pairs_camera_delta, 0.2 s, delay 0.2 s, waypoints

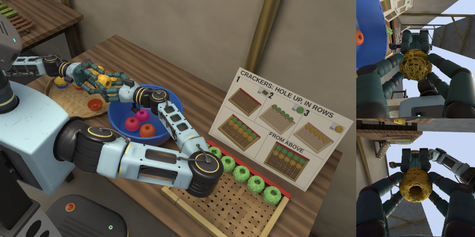R -256 -123 984, -89 -32 32, -45 65 -61, 37, tips 19 -26 131, 19 27 131, -19 28 131, -19 -27 131. L -280 -133 992, 89 32 -32, -2 -69 -73, 38, tips 19 27 131, 19 -27 131, -19 -28 131, -19 29 130. Base. Camera 908, 6 -66 -75

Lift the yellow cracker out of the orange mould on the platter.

R: position x=+46 y=+28 z=-10 rotation rx=-3.1 ry=+3.9 rz=-3.0 grip=-14 thumb thumb_x=+0 thumb_y=+7 thumb_z=-2 index index_x=+0 index_y=-13 index_z=-3 middle middle_x=+0 middle_y=-13 middle_z=-3 ring ring_x=+0 ring_y=+13 ring_z=-3 | L: position x=-19 y=-6 z=+6 rotation rx=+2.5 ry=-4.5 rz=+4.0 grip=+26 thumb thumb_x=+0 thumb_y=+13 thumb_z=+0 index index_x=+0 index_y=-14 index_z=+0 middle middle_x=+0 middle_y=-13 middle_z=+0 ring ring_x=+0 ring_y=+11 ring_z=+0 | base forward=+1 left=+0 turn_left=+0.0
